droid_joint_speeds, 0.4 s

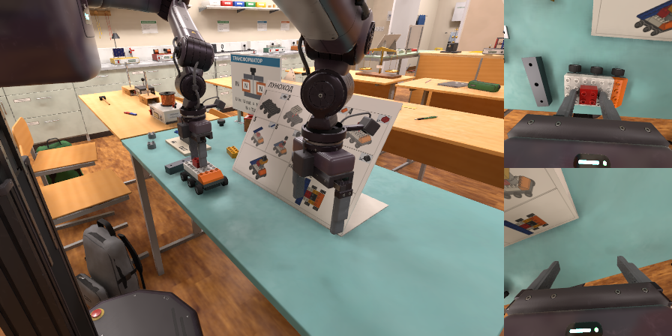R joints 85 58 -106 98 -71 -5 129, 457 -304 112, 0 0 -100, 0 -100 0, 110. L joints 86 27 -120 116 -63 -17 9, 329 90 71, 0 0 -100, 23 -97 0, 44. Torso joints 771. Base. Camera 190 -657 402, 34 83 -44, 92 -39 -2

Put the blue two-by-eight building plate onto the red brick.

[0.00, 0.00, 0.00, 0.00, 0.00, 0.00, 0.00, 0.00, 0.08, 0.04, 0.06, 0.09, -0.08, 0.07, 0.05, 0.60, 0.000, 0.000, 0.000, 0.000]
